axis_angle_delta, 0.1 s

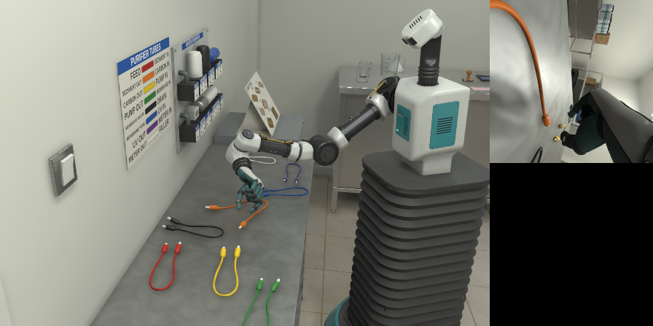R 634 4 883, 53 65 -55, -78 63 0, 16, tips 15 25 124, 15 69 125, 6 43 74, -10 40 66, -21 39 60. Base. Camera 983 1389 1668, -22 -89 -40, -97 24 0

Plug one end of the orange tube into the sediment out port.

position: 0.1 0.2 -0.9; rotation: -0.51 0.36 -0.78 0.1; thumb: 0.0 0.0 0.0; index: 0.0 0.0 0.0; middle: 0.0 0.0 0.0; ring: 0.0 0.0 0.0; little: 0.0 0.0 0.0
